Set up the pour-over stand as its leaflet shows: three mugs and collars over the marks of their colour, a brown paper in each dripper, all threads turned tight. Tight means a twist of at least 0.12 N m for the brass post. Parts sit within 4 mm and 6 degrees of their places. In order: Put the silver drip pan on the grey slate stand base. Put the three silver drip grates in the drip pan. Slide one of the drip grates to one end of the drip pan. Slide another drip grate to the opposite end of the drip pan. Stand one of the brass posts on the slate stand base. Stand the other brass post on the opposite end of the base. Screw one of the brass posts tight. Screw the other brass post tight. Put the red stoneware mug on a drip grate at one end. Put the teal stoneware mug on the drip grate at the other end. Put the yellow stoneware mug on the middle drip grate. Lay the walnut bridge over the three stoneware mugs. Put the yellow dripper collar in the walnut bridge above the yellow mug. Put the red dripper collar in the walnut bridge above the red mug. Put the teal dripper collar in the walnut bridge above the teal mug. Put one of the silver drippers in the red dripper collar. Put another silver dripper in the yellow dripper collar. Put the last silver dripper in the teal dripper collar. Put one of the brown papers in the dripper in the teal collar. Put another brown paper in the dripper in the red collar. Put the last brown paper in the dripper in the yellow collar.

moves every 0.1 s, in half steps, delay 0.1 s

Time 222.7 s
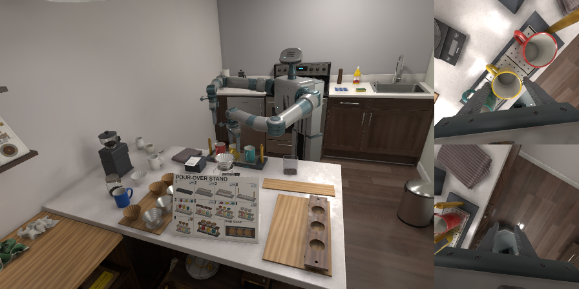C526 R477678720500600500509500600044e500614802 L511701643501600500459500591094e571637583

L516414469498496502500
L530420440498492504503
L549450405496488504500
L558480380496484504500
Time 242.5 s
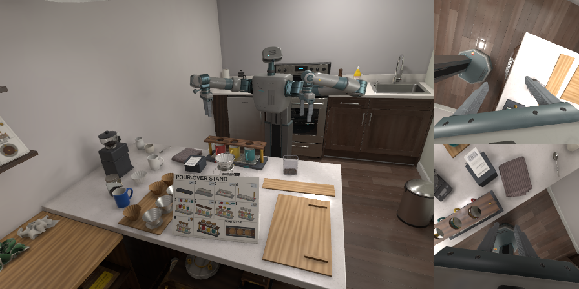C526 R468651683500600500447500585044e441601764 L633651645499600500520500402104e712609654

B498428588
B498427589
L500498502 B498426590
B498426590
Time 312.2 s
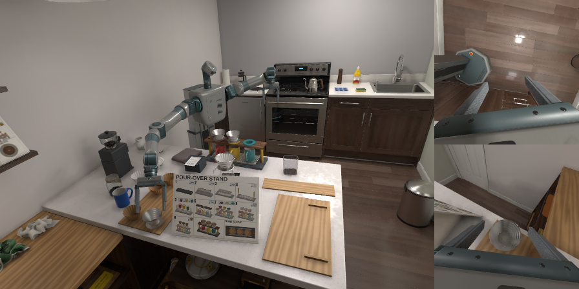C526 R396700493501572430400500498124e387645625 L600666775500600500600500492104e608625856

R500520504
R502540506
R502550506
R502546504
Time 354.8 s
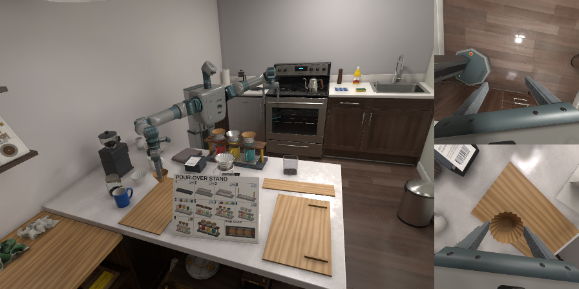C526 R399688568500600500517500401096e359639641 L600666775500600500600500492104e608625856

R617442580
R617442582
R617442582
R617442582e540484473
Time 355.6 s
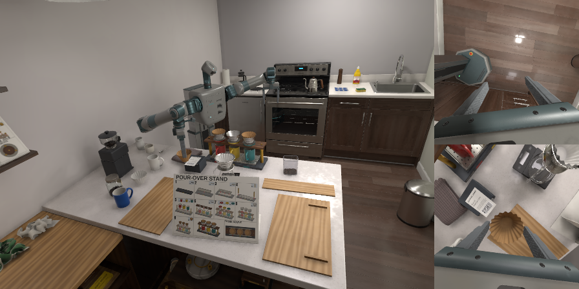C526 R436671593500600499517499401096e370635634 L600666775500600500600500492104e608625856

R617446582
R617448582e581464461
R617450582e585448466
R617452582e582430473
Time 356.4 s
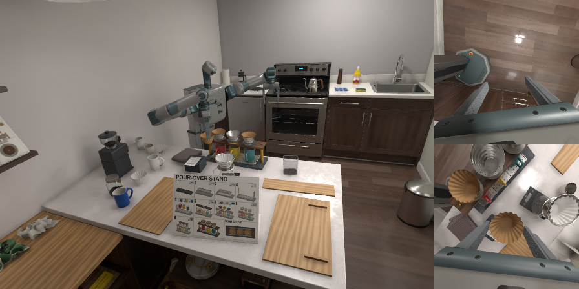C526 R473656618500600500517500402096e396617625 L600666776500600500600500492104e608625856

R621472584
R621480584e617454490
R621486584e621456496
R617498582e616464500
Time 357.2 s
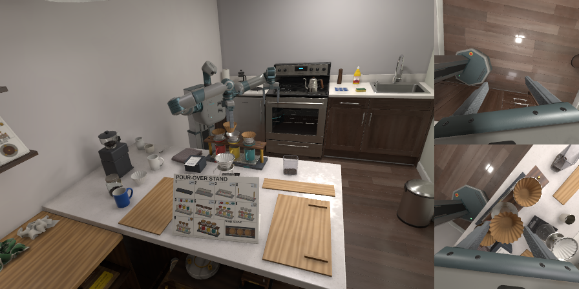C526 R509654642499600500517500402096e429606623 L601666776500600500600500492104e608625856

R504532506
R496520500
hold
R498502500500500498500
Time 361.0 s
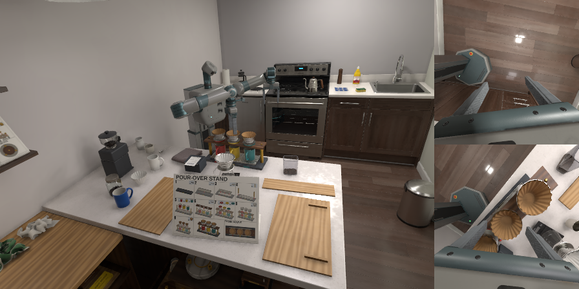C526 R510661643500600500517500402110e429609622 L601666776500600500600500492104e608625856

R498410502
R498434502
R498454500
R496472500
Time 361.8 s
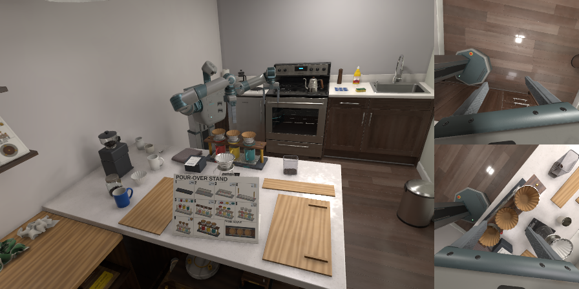C526 R510645643500600500517500402110e430600625 L600666776500600500600500492104e608625856

hold
hold
hold
hold
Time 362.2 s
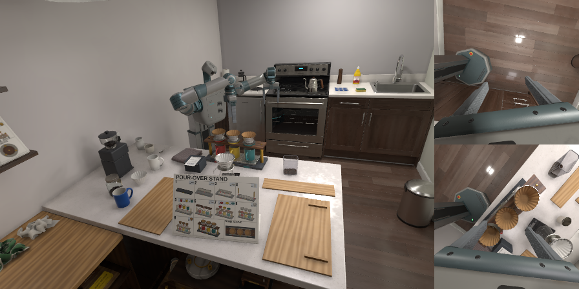C526 R510645643500600500517500402110e430600625 L601666776500600500600500492104e608625856

hold
hold
hold
hold
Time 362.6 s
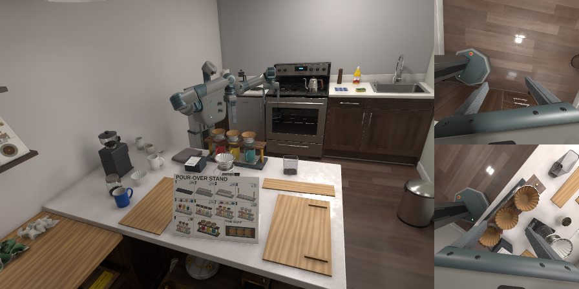C526 R510645643500600500517500402110e430600625 L601666776500600500600500492104e608625856

done
